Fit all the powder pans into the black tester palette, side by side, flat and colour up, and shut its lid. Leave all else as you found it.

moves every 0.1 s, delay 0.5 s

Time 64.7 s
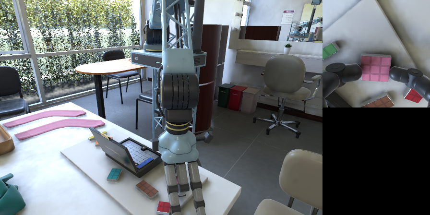C522 R517603360500600500522500402039t500466658i530622660m500529660r470625657e512458447

R483476513500487500500r500493505
R473476522500479500500
R464481530500474500500i500503498r500496503
R461489535500472499500
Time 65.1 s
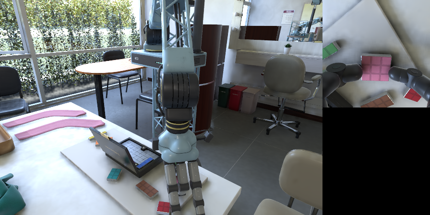C522 R517601360500600500522500402038t500467658i530616664m500529660r470619662e511457447

R460495534501473499500e466478514
R464502529501478500500e472486510
R471506523501483500500
R479507517501489500500
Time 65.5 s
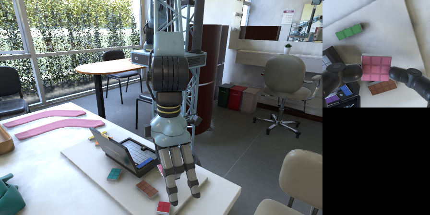C522 R507593368500600499546500411038t500467658i530612667m500529660r470612666e503445453

R486506510501493500500
R493504505
R498502502500499500500
hold
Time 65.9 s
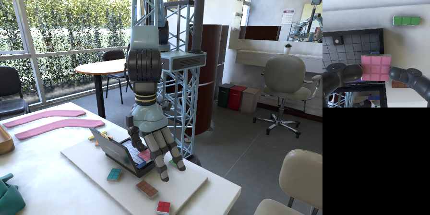C522 R493593380500600500572500431038t500467658i530616664m500529660r470611668e490438457

R500499500
hold
R499500500
R498501500
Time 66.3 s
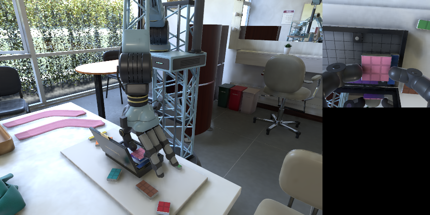C522 R489595383500600500577500436038t500467658i530616664m500529660r470611668e487438458

R498502500
R499503500
R500504500499500499500
R500503499
R500503500
R501503500
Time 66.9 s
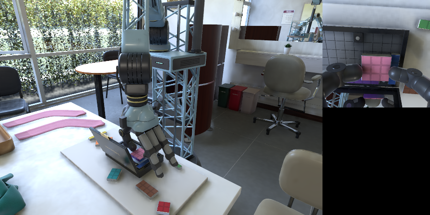C522 R489595383500600500577500436038t500467658i530616664m500529660r470611668e486438457

R501503500
R500501499
hold
R500499499
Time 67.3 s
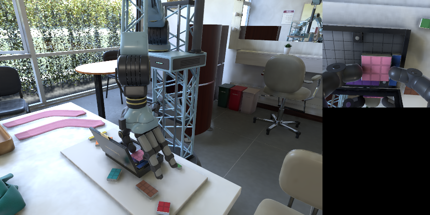C522 R489596382501600499577499436038t500467658i530616664m500529660r470611668e485439457

hold
hold
hold
Rt500501500m500498500
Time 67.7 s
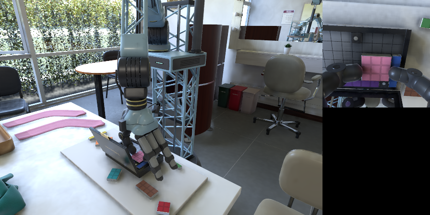C522 R489597382501600499577499436038t500467658i530616664m500529660r470611668e486440457

Rt500499500m500499500
Rm500501500
hold
Rt500498500i500502498m500504500r500503498
Ri500505496r500508494
Rt500499500i500506495r500511492
Ri500508493r500510492
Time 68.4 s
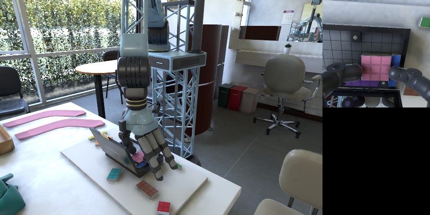C522 R489597382501600499577499436039t500467658i530616664m500529660r470611668e486440457

R500498501
R500493501r500503497
R503490494500504500500t500505500i500503497m500496500r500502498
R509490481500512501500t500506500m500495500
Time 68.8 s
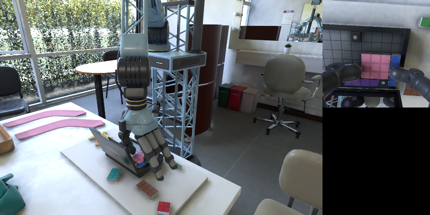C522 R489597382501600499577499436044t500465658i530619662m500532660r470617663e486440457

R515494468501520501500m500495500r500501499
R520498459501526501500t500502499i500503497m500498499r500499501
R521500455500530500500t500501499i500501499m500498499r500496504
R522503453500532501500t500501500i500504496m500499500r500501500
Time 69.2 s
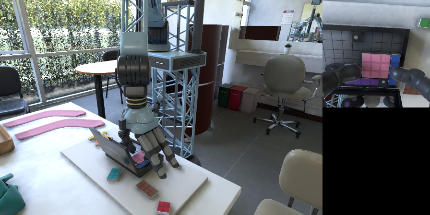C522 R489595381501600499575499434043t500466658i530621660m500532660r470623658e486439457

R521505452500533501500t500499500i500504496m500497500r500500501
R520508453500532501500t500500501i500505495m500499500r500502498
R517507458499529500500t500501500i500505496m500498500
R515506464499524500500t500501500m500501500
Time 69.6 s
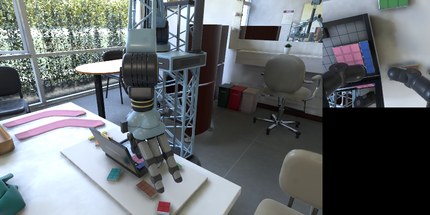C522 R496593366500600500549500413033t500471657i530620661m500528660r470623658e496447452

R511504473499518500500
R507503481499512500500i500504496
R504501489499507500500
hold
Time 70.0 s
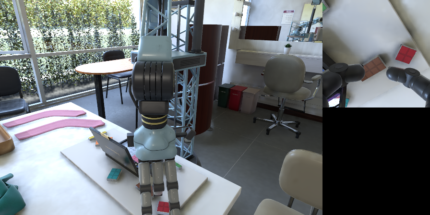C522 R505596348500600501507501400032t500471658i530619662m500526660r470624658e506464444

Ri500504496
hold
hold
R500506500
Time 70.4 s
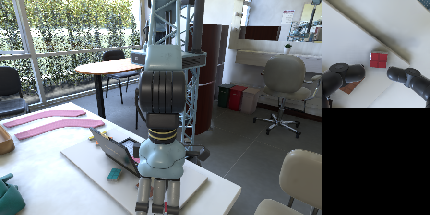C522 R508597339500600501487501401032t500471658i530622659m500527660r470625657e509474441

R501512499
R501515500
R500512500t500502500i500503497m500499500
R499507501i500502498m500498499r500499501
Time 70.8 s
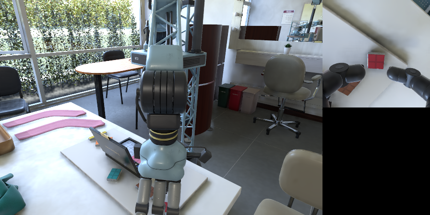C522 R509597339500600500487500401032t500471658i530621660m500527660r470625657e509474441

R499504500t500502499i500499500m500497499r500494505
R500502500t500502500i500504496m500498500r500501500
Rt500504500m500496501r500501499
Ri500507494m500496501
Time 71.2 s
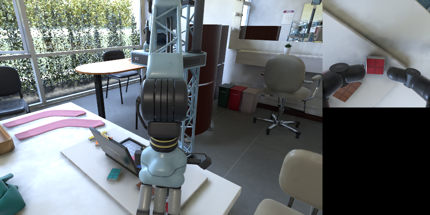C522 R509602339500600501487501401032t500471658i530621660m500527660r470625657e509477440

Rt500504500m500496500
Rt500499500m500499500
Rt500500499i500500499m500497499r500497503
Ri500497503r500493506
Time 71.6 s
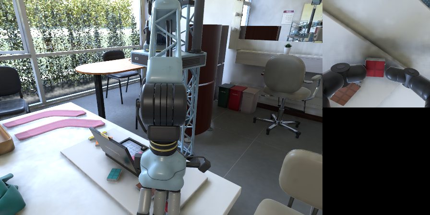C522 R509603339500600500487500401026t500474658i530619662m500524660r470623658e509478440

Rt500502499i500495504m500497499
R500495500i500497502r500494505
R499488501500501500500i500498502r500495504
R497475505500504500500i500495503m500497499r500495503
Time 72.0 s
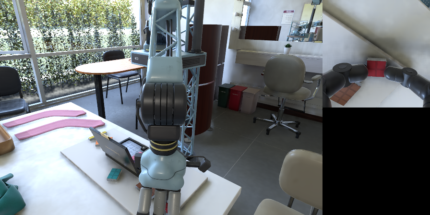C522 R509603339500600500487500401023t500475658i530624658m500522660r470624657e509478440

R493464511500507500500i500495504r500497502e504465512
R488454520499514500500i500496503r500498501
R484452530500521500500i500496503r500498502
R482452537501527500500i500498501r500497502
